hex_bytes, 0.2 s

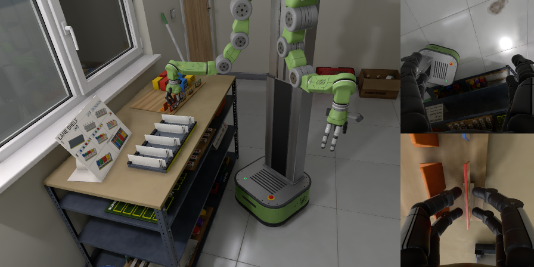R -267 909 1723, -13 99 6, 89 14 -44, 14, tips 19 -15 147, 18 15 147, -18 15 147, -18 -15 146. L 498 789 1042, 0 100 0, -63 0 -77, 126, tips 18 74 147, 18 -74 147, -18 -74 147, -18 74 147. Base. Camera 957, -6 56 83, 99 10 0

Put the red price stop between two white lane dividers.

8037FF83C800800800F8280083A8008007C78008007D1800800839805800800800800800800000800800800800800800800800800800800800800800800
